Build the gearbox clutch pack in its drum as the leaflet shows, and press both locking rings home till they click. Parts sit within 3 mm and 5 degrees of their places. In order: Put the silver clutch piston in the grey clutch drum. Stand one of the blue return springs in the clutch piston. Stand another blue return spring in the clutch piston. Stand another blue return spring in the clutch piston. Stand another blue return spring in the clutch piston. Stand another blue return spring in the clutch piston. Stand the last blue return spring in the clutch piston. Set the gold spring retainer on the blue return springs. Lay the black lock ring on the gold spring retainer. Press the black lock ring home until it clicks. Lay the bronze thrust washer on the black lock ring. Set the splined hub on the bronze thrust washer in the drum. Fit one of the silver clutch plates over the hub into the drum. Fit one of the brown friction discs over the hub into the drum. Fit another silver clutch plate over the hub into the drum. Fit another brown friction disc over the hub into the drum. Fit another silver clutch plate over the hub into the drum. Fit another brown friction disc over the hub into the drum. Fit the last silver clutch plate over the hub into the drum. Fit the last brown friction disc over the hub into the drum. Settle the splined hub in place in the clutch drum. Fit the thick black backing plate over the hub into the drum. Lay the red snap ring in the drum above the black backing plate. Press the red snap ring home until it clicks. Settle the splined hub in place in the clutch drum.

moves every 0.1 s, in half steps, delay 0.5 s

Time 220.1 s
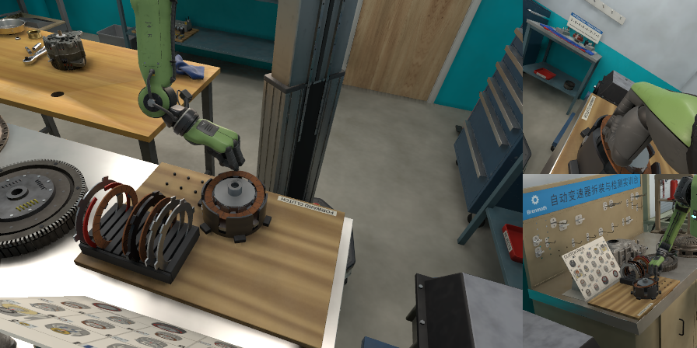C542 R494631393534594497588467465000t521544580i517548625m506544574r490540566e460529428

hold
hold
hold
R501508502498506501500
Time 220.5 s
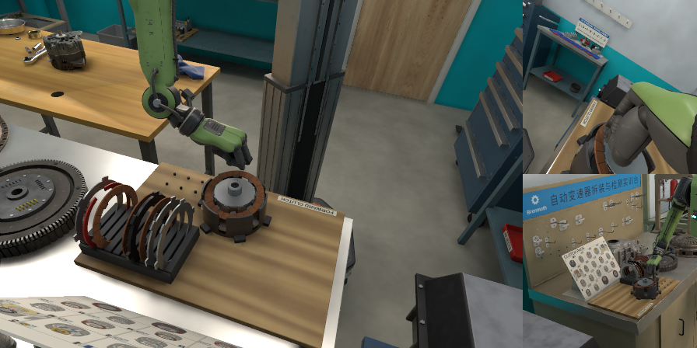C542 R499629391534594499590468471000t521544580i517548625m506544574r490540566e460526423

R503516503497512499500
R504514505499512498500
R501510504500508500500
R501506502
R501504502500502500500
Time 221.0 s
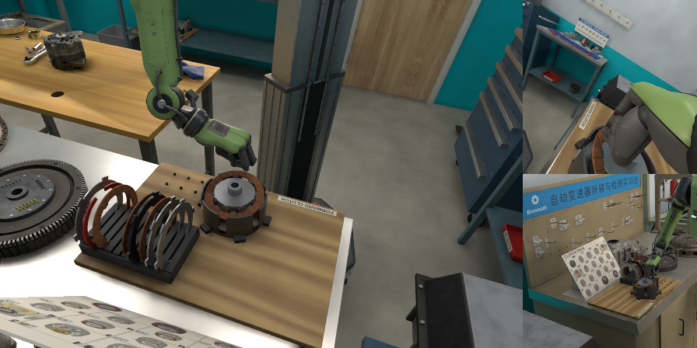C542 R500629391534594499590467471000t521544580i517548625m506544574r490540566e460526423

R503504503500502500500
R504504505
R502502506
R502502506500502500500
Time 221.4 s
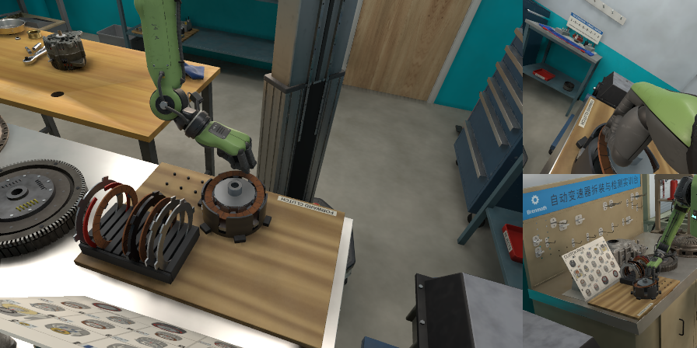C542 R501632391534594496587467464000t521544580i517548625m506544574r490540566e460530427

hold
hold
hold
R499498503
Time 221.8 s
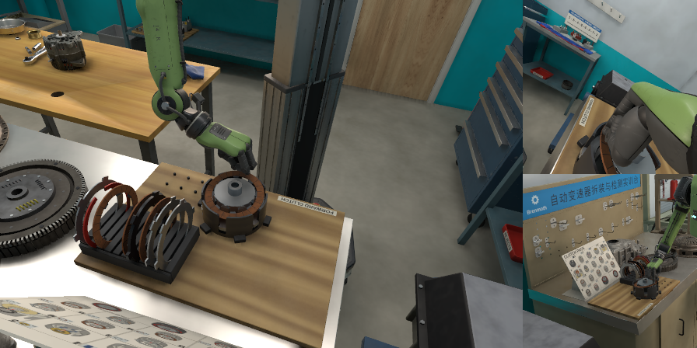C542 R501632392534594495587467463000t521544580i517548625m506544574r490540566e460530428

R497500503
R503500501
R508500499i500499500
R503500501
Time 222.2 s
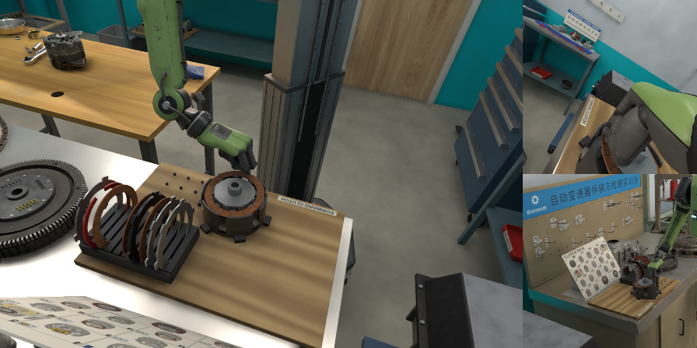C542 R501633392534594495587467462000t521544580i517548625m506544574r490540566e460530429

R495500504503500501500
R499500503
R508500499500500500500
R504500501
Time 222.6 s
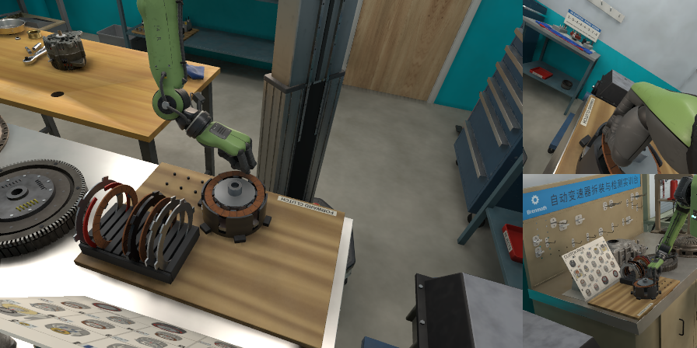C542 R501633393534594495587467463000t521544580i517548625m506544574r490540566e460530429

R497500503
hold
hold
hold
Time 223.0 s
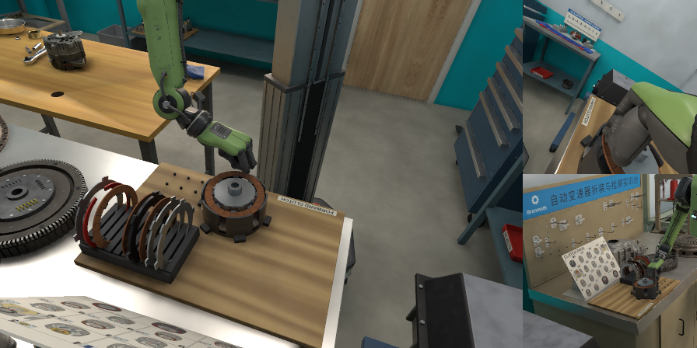C542 R501633393533594496587468462000t521544580i517548624m506544574r490540566e460530429

R495492497500494500500
R487484493500490500500
R475488493
R467496496
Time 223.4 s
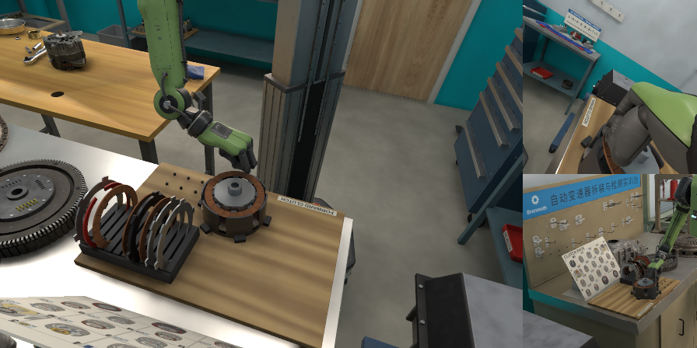C542 R501633393534594496587467462000t521544580i517548624m506544574r490540566e460530429

R473504500500504500500
R485510500500508500500
R496510501500508500500
R500508500500506500500
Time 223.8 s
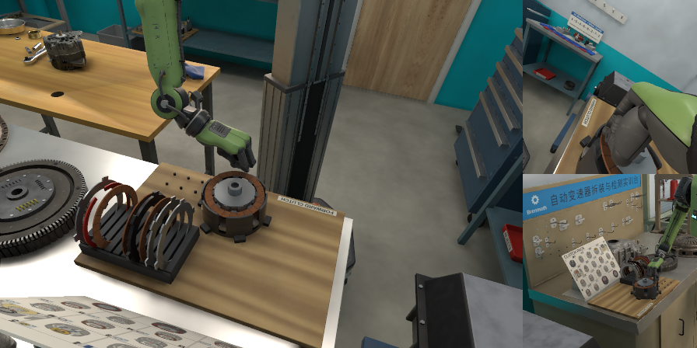C542 R499631393534594497588467466000t521544580i517548624m506544574r490540566e460528426

R498504501
R497502503
R501502504
R506500505
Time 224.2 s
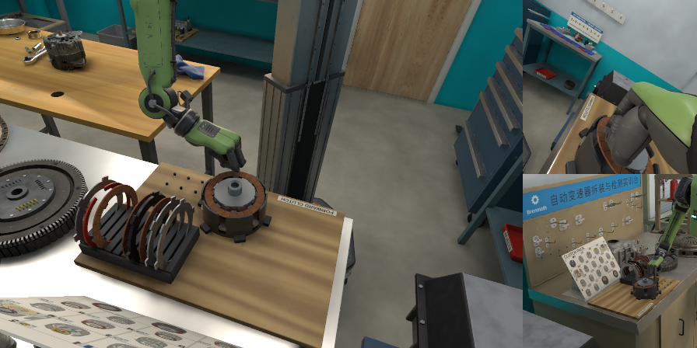C542 R495632392534594496587467464000t521544580i517548624m506544574r490540566e460529428

R501500504
R495500504
R499500503
R507500502
